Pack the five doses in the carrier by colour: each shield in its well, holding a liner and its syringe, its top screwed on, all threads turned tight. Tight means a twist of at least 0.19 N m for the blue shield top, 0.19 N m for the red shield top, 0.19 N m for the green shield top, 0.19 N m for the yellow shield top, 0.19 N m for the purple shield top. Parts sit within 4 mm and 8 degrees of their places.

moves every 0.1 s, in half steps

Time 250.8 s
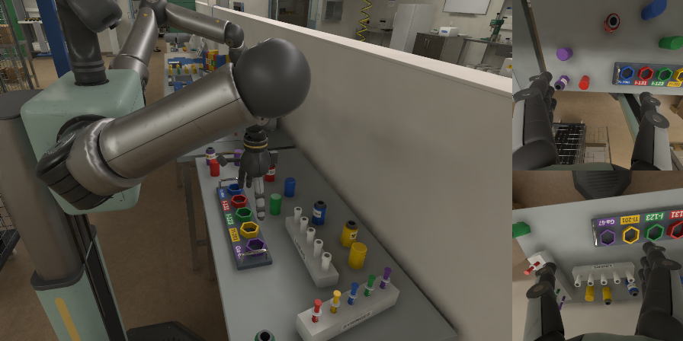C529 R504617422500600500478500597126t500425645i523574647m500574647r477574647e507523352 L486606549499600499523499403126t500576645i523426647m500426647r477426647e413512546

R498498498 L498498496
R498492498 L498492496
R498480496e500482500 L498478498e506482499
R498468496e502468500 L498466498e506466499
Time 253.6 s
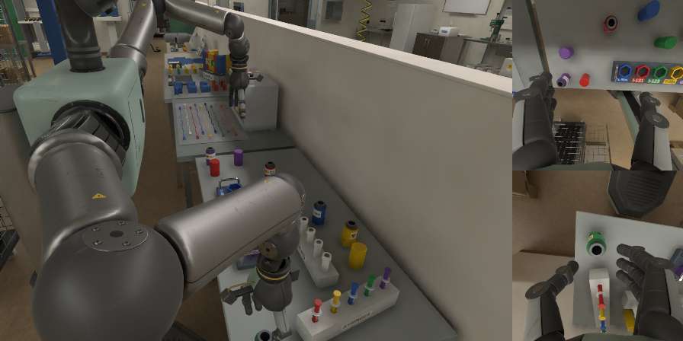C529 R511645350498600504454495588059t500461645i523537647m500537647r477537647e477547289 L486599549499600499523499403126t500576645i523426647m500426647r477426647e413505546

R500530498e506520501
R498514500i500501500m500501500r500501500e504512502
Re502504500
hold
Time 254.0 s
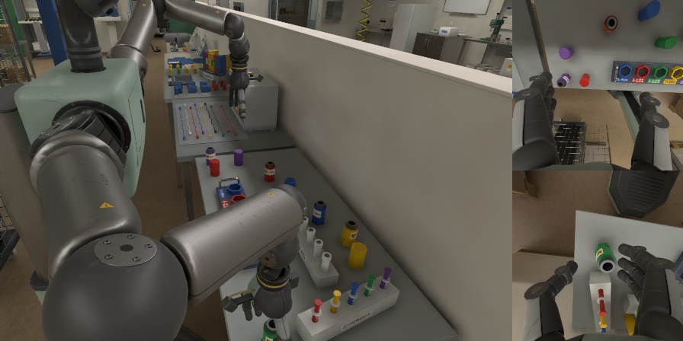C529 R512648350498600504453495588062t500460645i523539647m500539647r477539647e477550289 L486599549499600499523499403126t500576645i523426647m500426647r477426647e413505546

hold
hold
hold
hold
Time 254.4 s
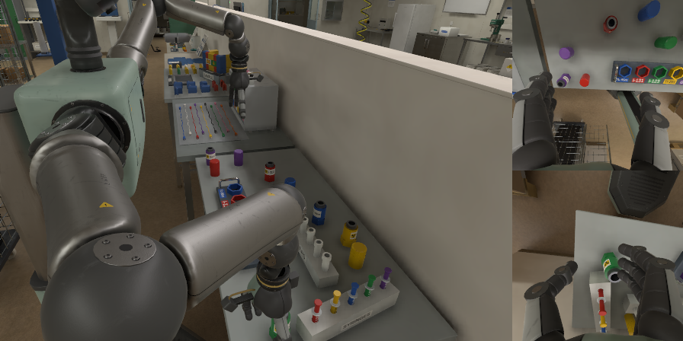C529 R512648350498600504453495588062t500459645i523539647m500539647r477539647e477550289 L486599549499600499523499403126t500576645i523426647m500426647r477426647e413505546

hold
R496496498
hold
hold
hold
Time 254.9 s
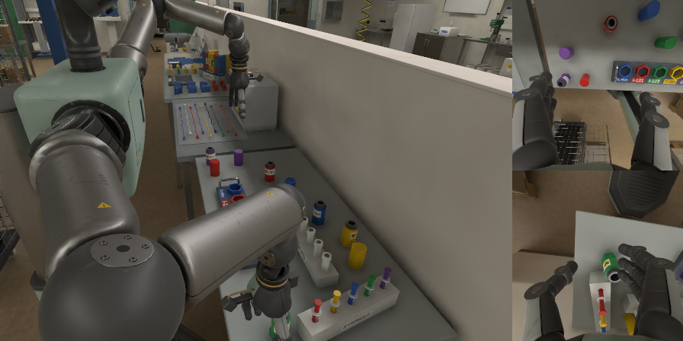C529 R511648350498600504453495588062t500459645i523539647m500539647r477539647e477550289 L486599549499600499523499403126t500576645i523426647m500426647r477426647e413505546

R500484504
R503470510500498500500
R514466529500496500500
R528472548500492500500
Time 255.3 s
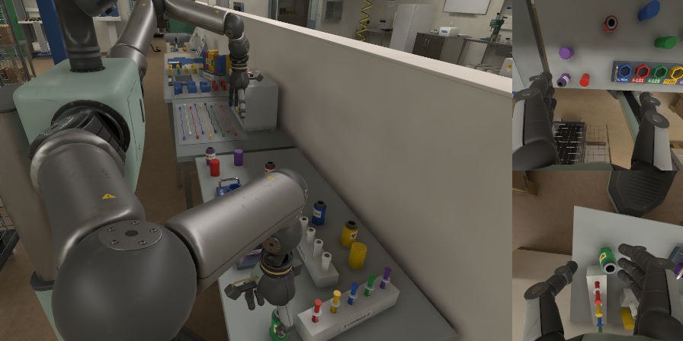C529 R514642354498600504451495587062t500459645i523539647m500539647r477539647e479548290 L486599549499600499523499403126t500576645i523426647m500426647r477426647e413505546

R537486559500490500500
R535500559500490500500
R524520542500492500500
R510534519
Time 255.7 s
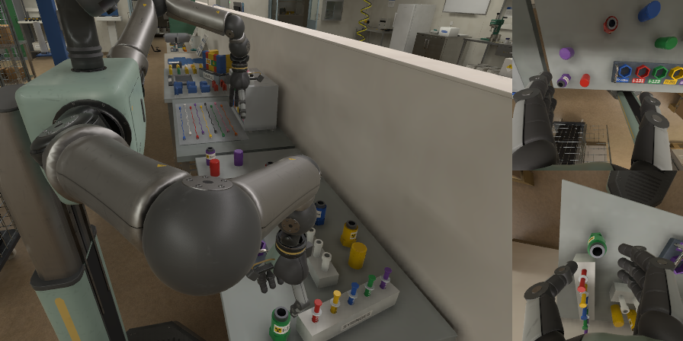C529 R521644364497600503446496584062t500459645i523539647m500539647r477539647e491544301 L486599549499600499523499403126t500576645i523426647m500426647r477426647e413505546

R502528504
R500512498
R498504498
hold
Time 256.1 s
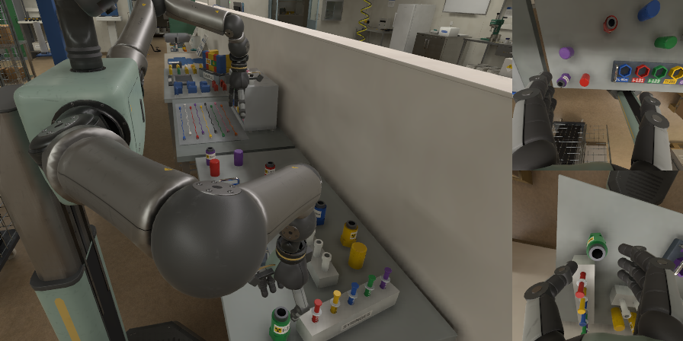C529 R521647365498600504446495584062t500459645i523539647m500539647r477539647e493546302 L486599549499600499523499403126t500576645i523426647m500426647r477426647e413505546

hold
hold
R498512498t500502500i500498500m500498500r500498500
R498528498t500503500
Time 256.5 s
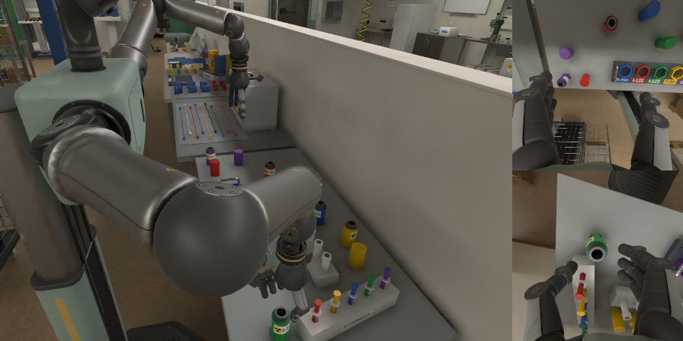C529 R521649365498600504446496584061t500460645i523538647m500538647r477538647e493546302 L486599549499600499523499403126t500576645i523426647m500426647r477426647e413505546

R498546498t500513498i500493499m500493499r500493499
R496554498t500502500i500497500m500497500r500497500e510532505
R498554498t500501500i500499500m500499500r500499500e511534507
R498546498t500506500i500496500m500496500r500496500
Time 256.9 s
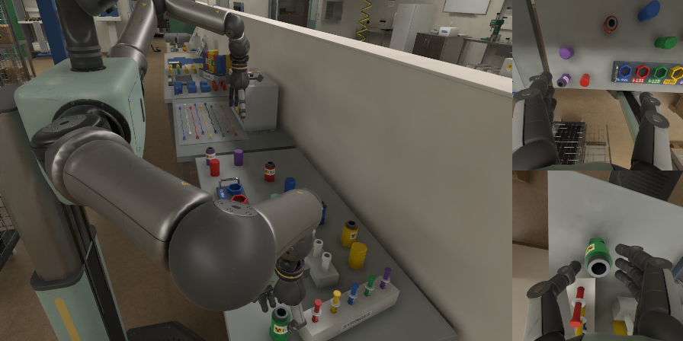C529 R521661364497600504446496584052t500465644i523535647m500535647r477535647e495552304 L486599549499600499523499403126t500576645i523426647m500426647r477426647e413505546

R498530500t500501501i500498500m500498500r500498500
R498514500t500504500i500497500m500497500r500497500
R498504500t500498500i500499500m500499500r500499500
Rt500498500i500500499m500500499r500500499
Ri500501500m500501500r500501500
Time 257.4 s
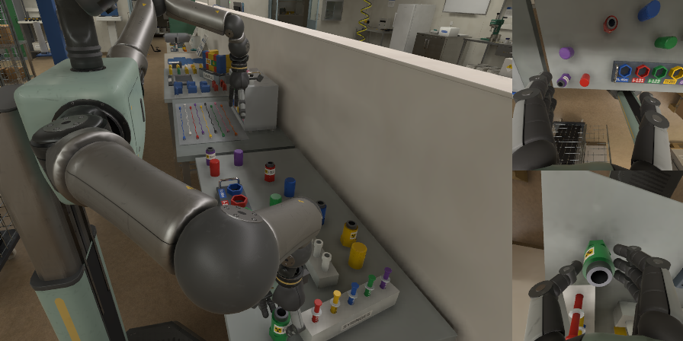C529 R521664364498600504446496584048t500466645i523533646m500533646r477533646e496554304 L486599549499600499523499403126t500576645i523426647m500426647r477426647e413505546

hold
Rt500501500i500499500m500499500r500499500
Rt500505500i500495500m500495500r500495500
R496500498
Rt500505500i500495500m500495500r500495500
Rt500505500i500495500m500501500r500495500
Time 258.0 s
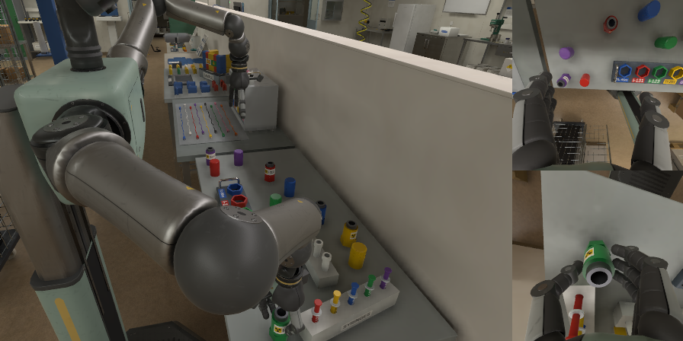C529 R521664364498600504446496584041t500470645i523528646m500529647r477528646e496554304 L486599549499600499523499403126t500576645i523426647m500426647r477426647e413505546

Rt500499500i500495500m500501500r500495500
Rt500499500i500495500r500495500
Ri500495500r500495500
Ri500495500r500495500
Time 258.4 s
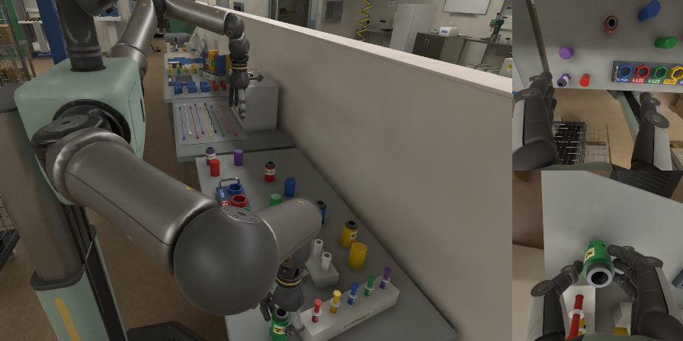C529 R521664364498600504446496584043t500470645i523522646m500531647r477522646e496554304 L486599549499600499523499403126t500576645i523426647m500426647r477426647e413505546

Ri500495500r500495500
Ri500495500r500495500
Ri500495500r500495500
Ri500501500r500498500
Rt500512497i500495498m500494499r500495498
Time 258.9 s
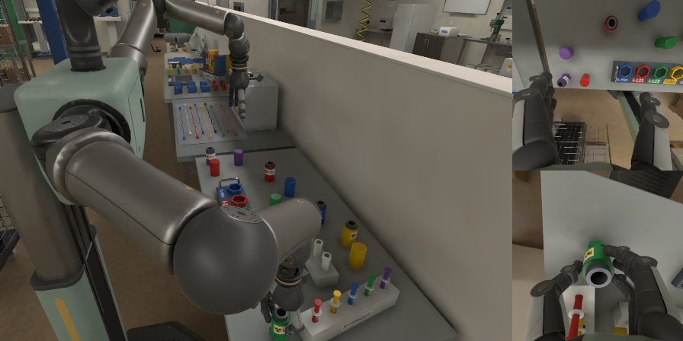C529 R521664364498600504446496584043t500470645i523518647m500530647r477517647e496555304 L486599549499600499523499403126t500576645i523426647m500426647r477426647e413505546

Rt500524492i500489496m500487497r500490496
Rt500527490i500486495m500486497r500487495
hold
Rt500526490i500485495m500484496r500486495
Rt500527489
Ri500485494r500486494
Rt500530487i500484493m500483495r500484493
R498496500r500484494
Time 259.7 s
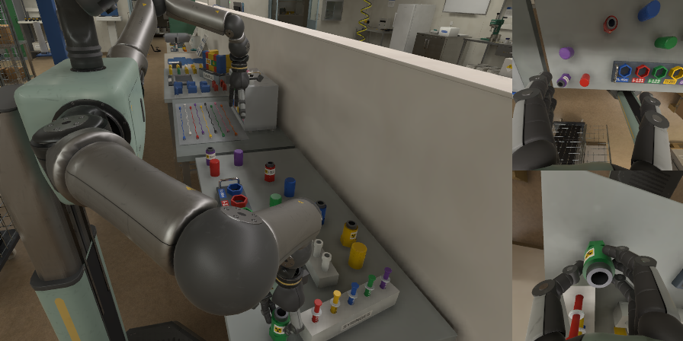C529 R521664364498600504446496584038t500473644i523516646m500528646r477515646e496555304 L486599549499600499523499403126t500576645i523426647m500426647r477426647e413505546

R498482500
R496466502r500485494
R497444510500496500500
R492426523500492500500
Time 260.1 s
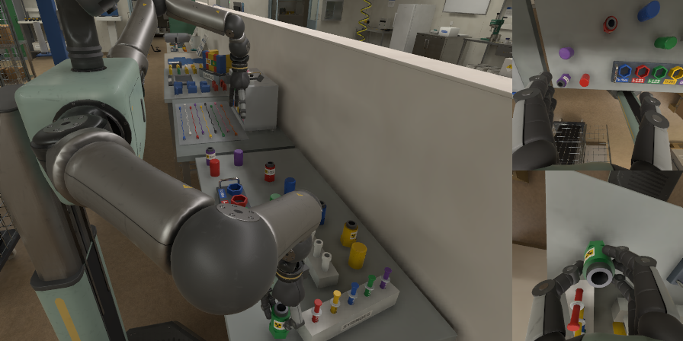C529 R520659365497600504445495583038t500473644i523516646m500528646r477515646e495552304 L486599549499600499523499403126t500576645i523426647m500426647r477426647e413505546

R488426545500486498500
R484440568500478498500e534466547
R477460588500470500500e550470574
R474474602500466500500e555478586
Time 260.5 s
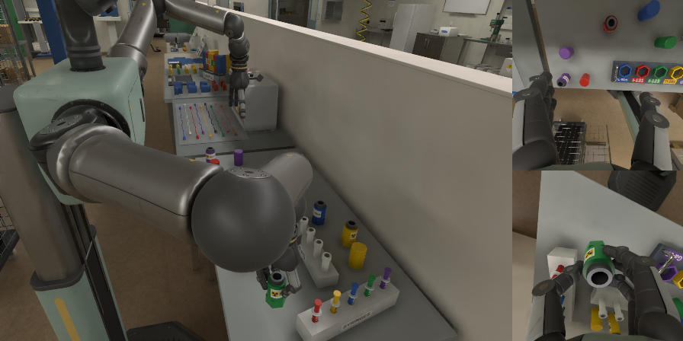C529 R517647378498600503433496574038t500473644i523516646m500528646r477515646e501546312 L486599549499600499523499403126t500576645i523426647m500426647r477426647e413505546

R471482609500464500500e556484598
R473482607500464500500e549484604
R471482607500464500500e543484609
R471482605500464500500e533486612
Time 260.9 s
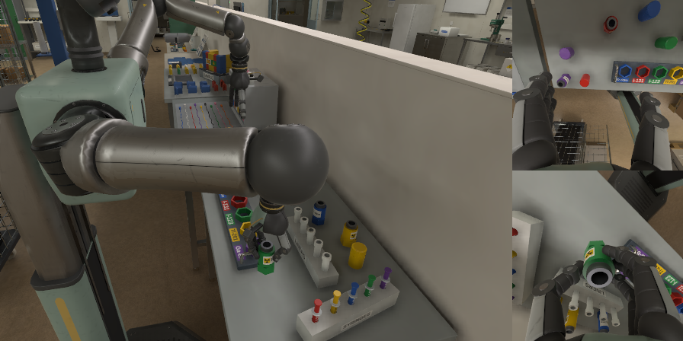C529 R513645399497600502417496556038t500473644i523516646m500528646r477515646e512543335 L486599549499600499523499403126t500576645i523426647m500426647r477426647e413505546

R473480605502464500500e525490606
R473482605502464500500e517490609
R473482605502464500500e509490612
R473482605502464500500e501490610
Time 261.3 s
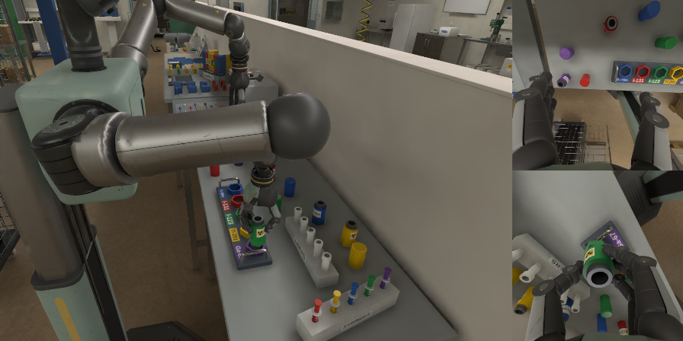C529 R507642423497600501405497531038t500473644i523516646m500528646r477515646e516540359 L486599549499600499523499403126t500576645i523426647m500426647r477426647e413505546

R473482605502464500500e493494611
R473482605500464500500e487492609
R473482603500464500500e479490608
R473480603502464500500e471490605
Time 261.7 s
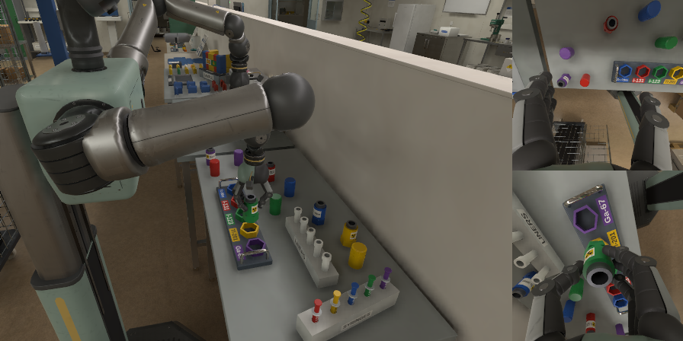C529 R501639449496600499400496501038t500473644i523516646m500528646r477515646e514539383 L486599549499600499523499403126t500576645i523426647m500426647r477426647e413505546

R474482599502466500500e466492597
R474488595502468502500e462496594
R480506574502474502500e466508577
R486526551502482500500e473520560
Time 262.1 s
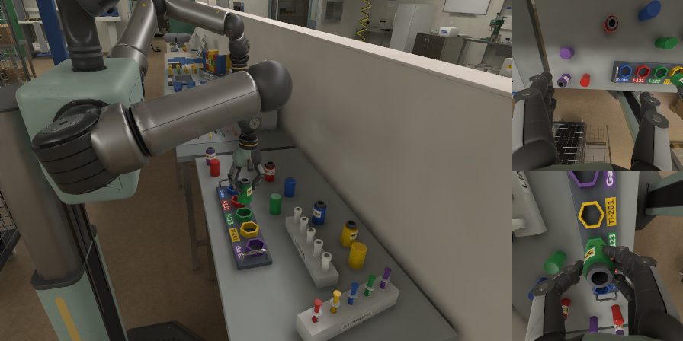C529 R496639470495600499403495477038t500473644i523516646m500528646r477515646e506538402 L486599550499600499523499403126t500576645i523426647m500426647r477426647e413505546

R492540523502490498500e485528537
R496538504e494528521
R500526496e499518508
R498510496
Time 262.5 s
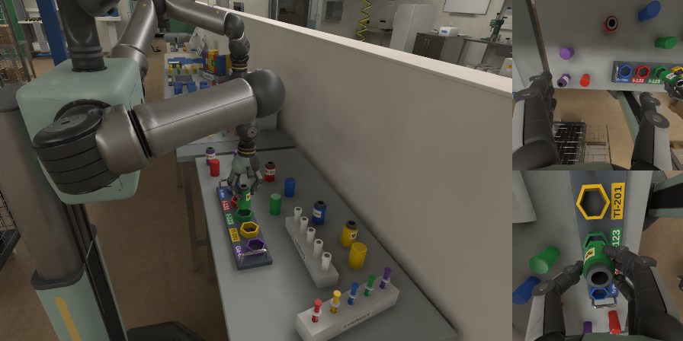C529 R496648473496600499404496473038t500473644i523516646m500528646r477515646e504544407 L486599549499600499523499403126t500576645i523426647m500426647r477426647e413505546

hold
hold
hold
hold
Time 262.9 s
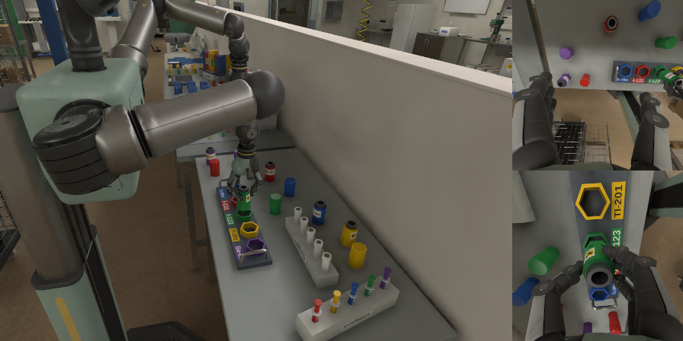C529 R495648473496600499404496473038t500473644i523516646m500528646r477515646e504544407 L486599549499600499523499403126t500576645i523426647m500426647r477426647e413505546

hold
hold
R498492494
R498492494
hold
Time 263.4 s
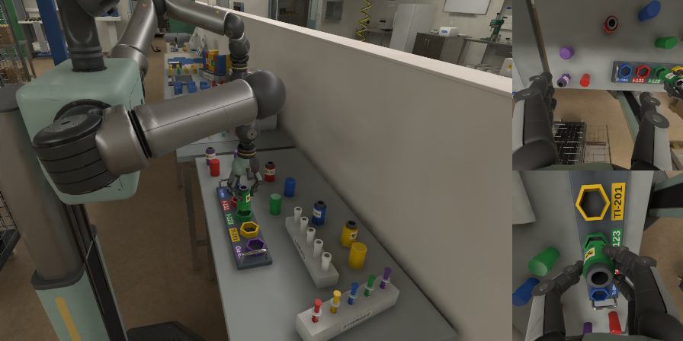C529 R495648473496600499404496473038t500473644i523516646m500528646r477515646e505544407 L486599549499600499523499403126t500576645i523426647m500426647r477426647e413505546

hold
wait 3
R500502496498498502500
R502510496498498504500
R502516498498498504500
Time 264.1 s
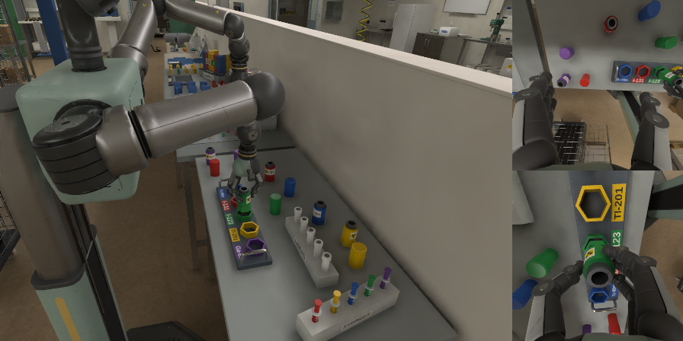C529 R496650473495600498404494472038t500473644i523516646m500528646r477515646e505545408 L486599549499600499523499403126t500576645i523426647m500426647r477426647e413505546

R502514498
R500512496
R498510496
R496512496
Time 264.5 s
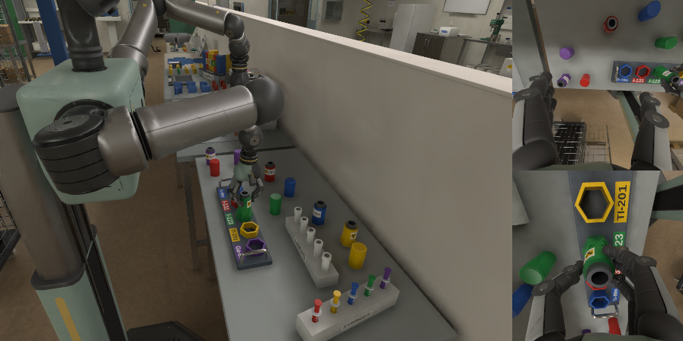C529 R496654473494600498404493472037t500473644i523516646m500528646r477515646e504548408 L486599549499600499523499403126t500576645i523426647m500426647r477426647e413505546

R498514498
R498516498
R498514498
R498504496
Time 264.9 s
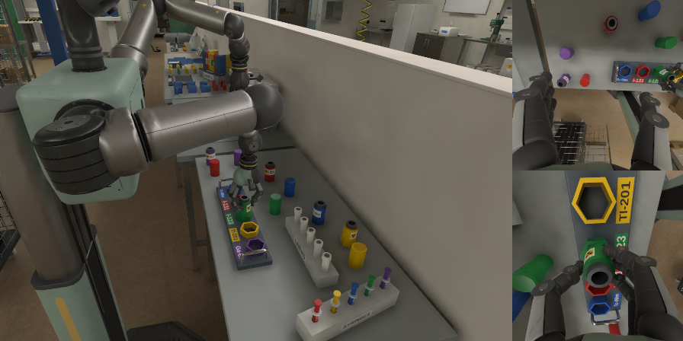C529 R496659473494600497404493472037t500473644i523516646m500528646r477515646e504551409 L486599549499600499523499403126t500576645i523426647m500426647r477426647e413505546

hold
hold
R500496498
R500502498t500522492i500488495m500486496r500488495
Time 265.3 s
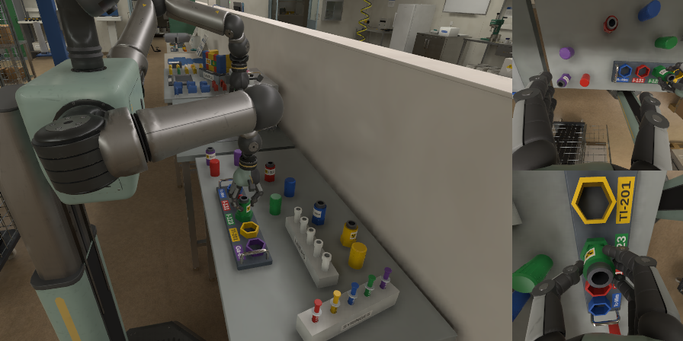C529 R496659473494600498404493472037t500473644i523516646m500529646r477515646e504551409 L486599549499600499523499403126t500576645i523426647m500426647r477426647e413505546

Rt500508498i500496499m500495499r500496499
Rt500499500i500499500m500500501r500500501
R500502498i500500499m500501500r500501500
R500500496t500499500i500500499
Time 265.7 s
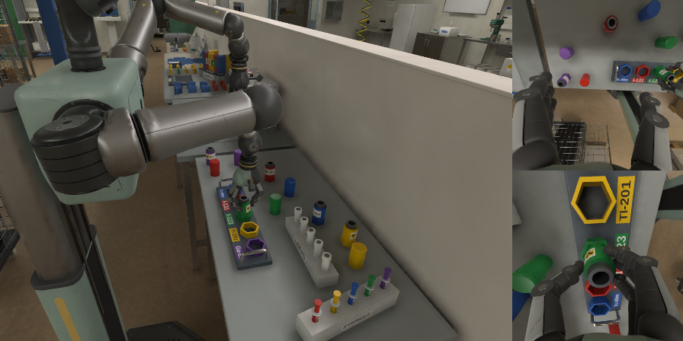C529 R496659473494600498404493472041t500472644i523518646m500531647r477517647e504552409 L486599549499600499523499403126t500576645i523426647m500426647r477426647e413505546

R500488496t500499500i500500499m500500499r500500499
R499470494t500497500i500502500m500502499r500502499
R497448484t500492500i500508500m500506500r500508499
R493432468500500498500t500489500i500517500m500511500r500517499
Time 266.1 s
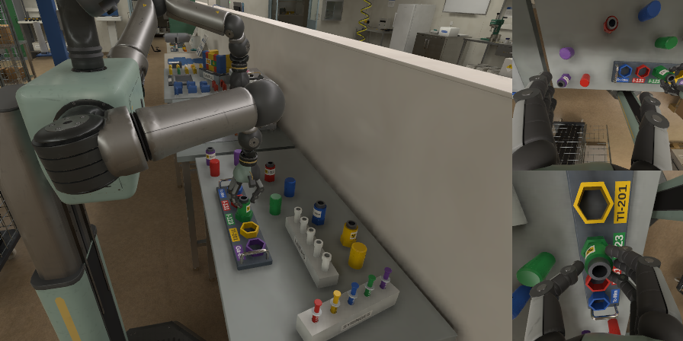C529 R496653472494600498404493472047t500469644i523521646m500533646r477521646e505548407 L486599549499600499523499403126t500576645i523426647m500426647r477426647e413505546

R489430447t500491501m500508501r500519500
R486436425500500498500t500496500m500503500r500511500e523452436
R484448409502500498500t500499500m500499500r500503500e525456420
R482460401t500501500i500501500m500497500e523462414
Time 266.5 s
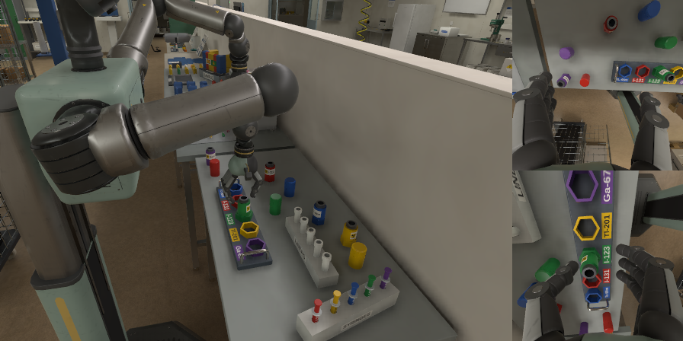C529 R493640457496600499404496472061t500461644i523536646m500540647r477537646e510537393 L486599549499600499523499403126t500576645i523426647m500426647r477426647e413505546

R479466397500500498500m500497500e517472418
R479466397500500498500m500497500e513474415
R481466399500498498500
R481466397500500498500
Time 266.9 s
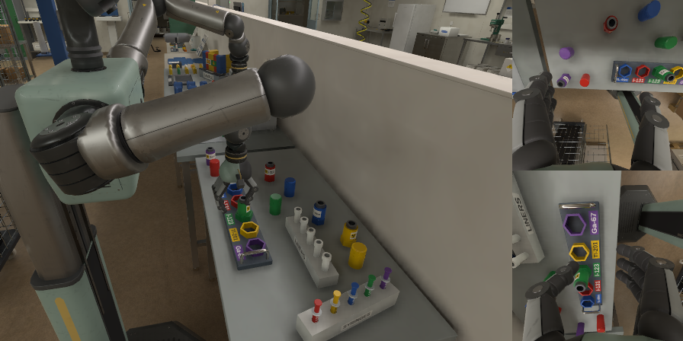C529 R489633436498600500404498471057t500462645i523536646m500537647r477536646e513531373 L486599549499600499523499403126t500576645i523426647m500426647r477426647e413505546

R481468399500500498500
R482470407500500498500
R486474427500500498500
R490480449
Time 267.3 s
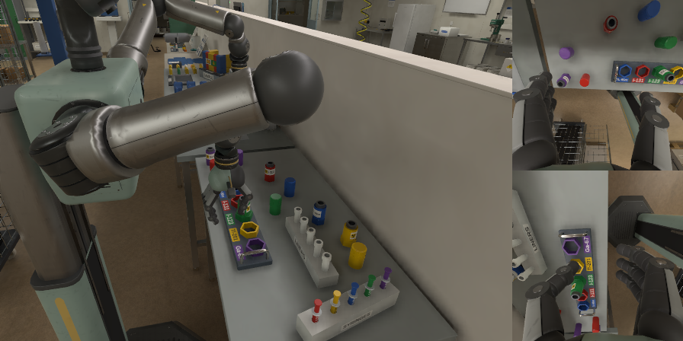C529 R486626417500600500404500472057t500462645i523536646m500537647r477536646e512527354 L486599549499600499523499403126t500576645i523426647m500426647r477426647e413505546

R494484472
R497490488
hold
R498498498
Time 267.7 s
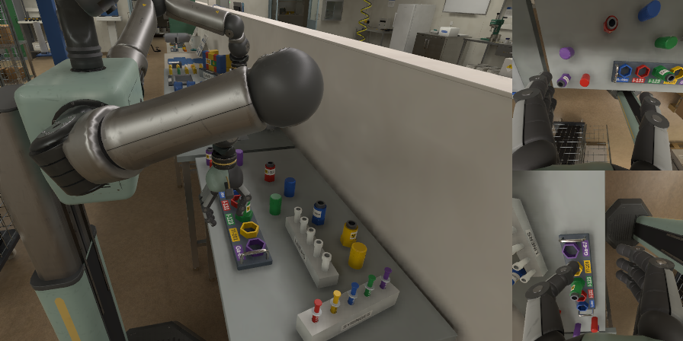C529 R485624413500600500404500471057t500462645i523536646m500537647r477536646e511525350 L486599549499600499523499403126t500576645i523426647m500426647r477426647e413505546

hold
hold
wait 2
L498496496
R498500498 L496496494
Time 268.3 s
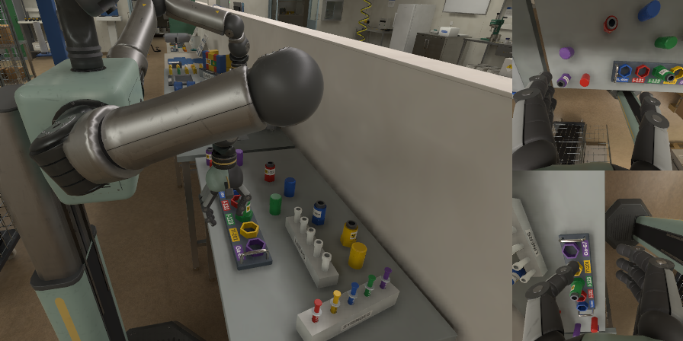C529 R485624413499600500404499471057t500462645i523536646m500537647r477536646e511525350 L486599549499600499523499403126t500576645i523426647m500426647r477426647e413505546

hold
R498500498
hold
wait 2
L498496500
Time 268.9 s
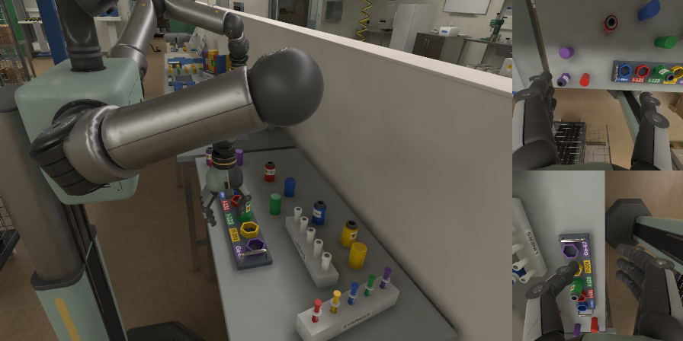C529 R485624413499600500404499471057t500462645i523536646m500537647r477536646e511525351 L486599549499600499523499403126t500576645i523426647m500426647r477426647e413505546

L494496502500496498500
L491496507500494498500
L487496509500492498500
L485494513500490496500
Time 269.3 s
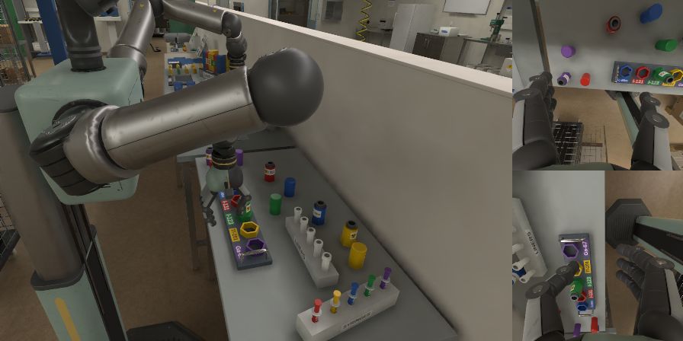C529 R485624413499600500404499471057t500462645i523536646m500537647r477536646e511525351 L484599551501600499527498404126t500576645i523426647m500426647r477426647e411506547

L483494515498488496500e480504504
L481494518498486496500e478504504
L478496520498484496500e474508506
L476500522496482494500e471512508
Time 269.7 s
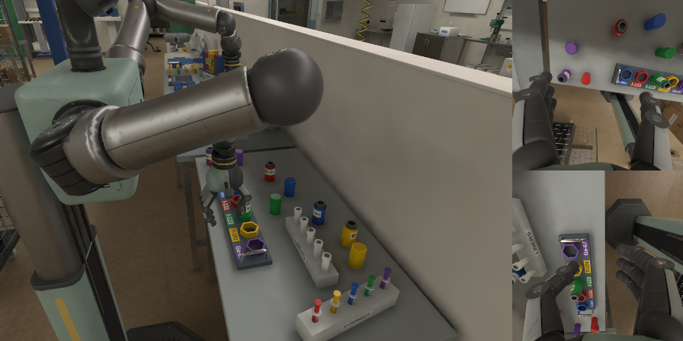C529 R485624413499600500404499471057t500462645i523536646m500537647r477536646e511526350 L480598556504600497538495408126t500576645i523426647m500426647r477426647e404508549

L474502522494480495500e467516511
L472502520494480495500e465520511
L472506520494480495500e463524511
Re498494502 L471510518492478495500e463528513
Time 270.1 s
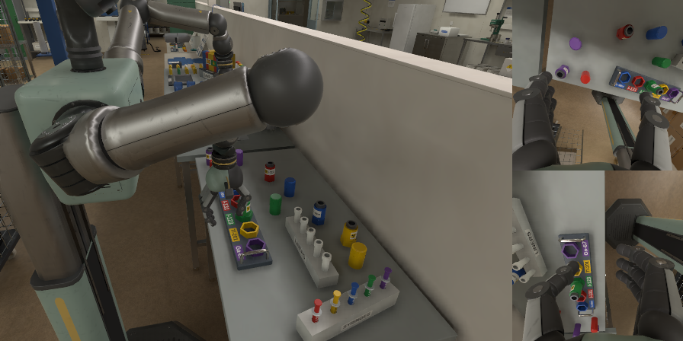C529 R485624413499600500404499471057t500462645i523536646m500537647r477536646e511526350 L475600561510599492551488415126t500576645i523426647m500426647r477426647e396512551

L473514514489478493500e463532513
L475518510489478493500e463536513
L476522504488478495500e467542515
L482524500486478495500e471546516
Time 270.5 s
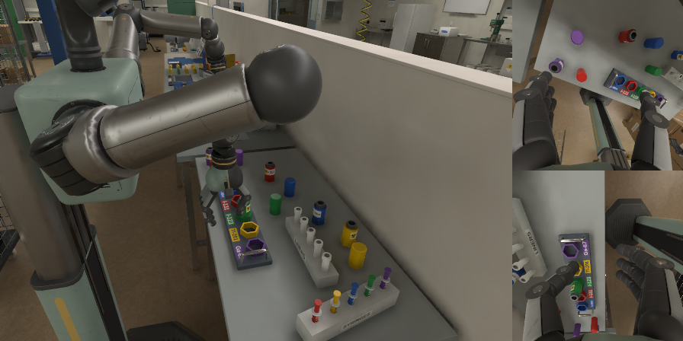C529 R485624413499600500404499471057t500462645i523536646m500537647r477536646e511525350 L470604563516598485564478426126t500576645i523426647m500426647r477426647e387520554

L487528493484478495500e475550516
L491532489484480495500e479554516
L496534482482482496500e483558515
L504536474482484496500e493562517
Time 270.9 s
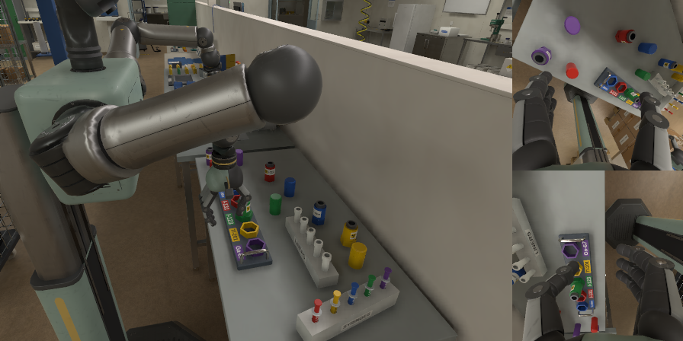C529 R485624413499600500404499471057t500462645i523536646m500537647r477536646e511525350 L469611560522594475573466440126t500576645i523426647m500426647r477426647e381532557

L511536467482486498500e497560516
L517534462482490498500e507560515
L522534456482492498500e513564515
L530528451482494500500e521562516
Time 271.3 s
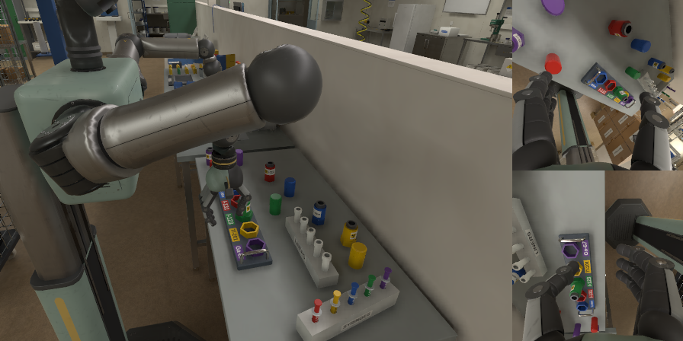C529 R485624413499600500404499471057t500462645i523536646m500537647r477536646e511525350 L474619552526589464577458451126t500576645i523426647m500426647r477426647e382545561

L534524445482496502500e531556515
L537522443484496501500e537550513
L541518440486500501500
L543512438488502503500
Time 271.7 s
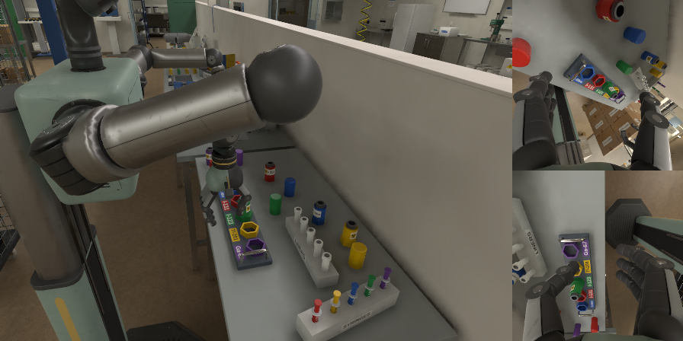C529 R485624413499600500404499471057t500462645i523536646m500537647r477536646e511525350 L483624540525585454578454458126t500576645i523426647m500426647r477426647e389555563

L541508436490504505500
L541504436494504504500e557526507
L541502436496506504500e561512505
L537500439499508506500e564500503
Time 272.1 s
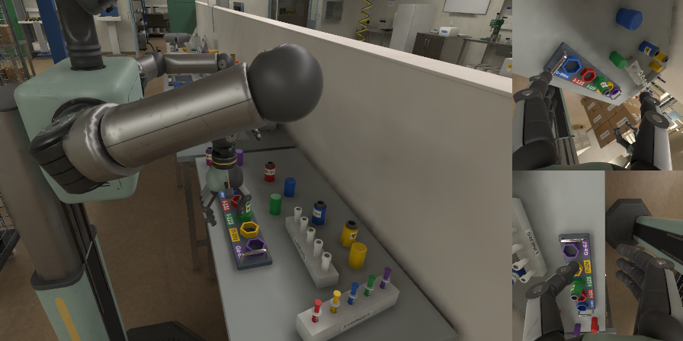C529 R485625413499600500404499471057t500462645i523536646m500537647r477536646e511524351 L492625526520584449578455456126t500576645i523426647m500426647r477426647e401560564

L533500441503508508500e568496500
L530496445505508508500e566490496
L526496452507510507500e566482492
L523496458511510507500e565476490
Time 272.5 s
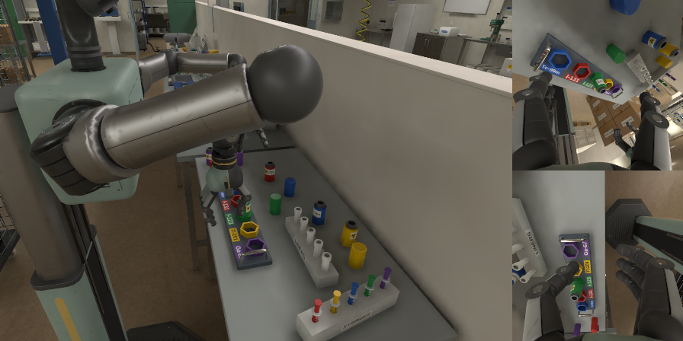C529 R485625413499600500404499471057t500462645i523536646m500537647r477536646e511525351 L498625515511587452577462449126t500576645i523426647m500426647r477426647e415558564

L519496466513508507500e559470491
L516494473515506507500e555462487
L514492481517506507500e553458486
L511490489516504505500e547458482
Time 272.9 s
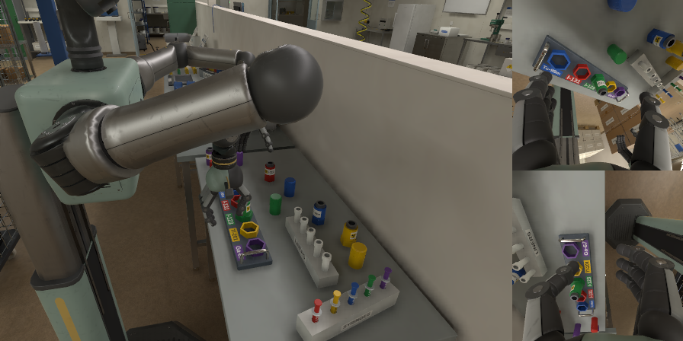C529 R485624413499600500404499471057t500462645i523536646m500537647r477536646e511525351 L502624511504592462576472442126t500576645i523426647m500426647r477426647e427550561

L510488495518502504500e541456483
L508486501520502504500e535452483
L507486507520500504500e534452479
L505484514518500504500e528452480
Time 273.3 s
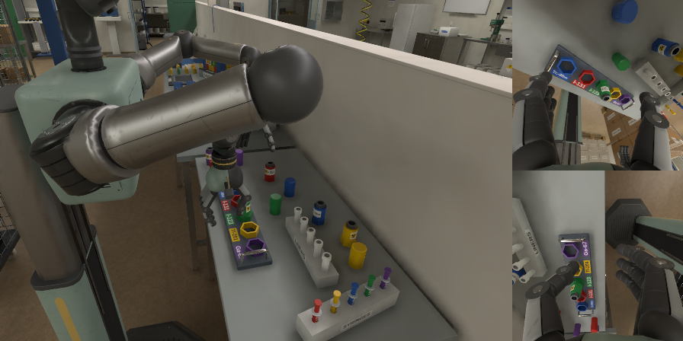C529 R485624413499600500404499471057t500462645i523536646m500537647r477536646e511525351 L504622513501597475577483438126t500576645i523426647m500426647r477426647e434540558

L503482516518498502500e522454480
L504482518518498502500e518458480
L502482520518498502500e516460481
L502480520516496501500e512462481
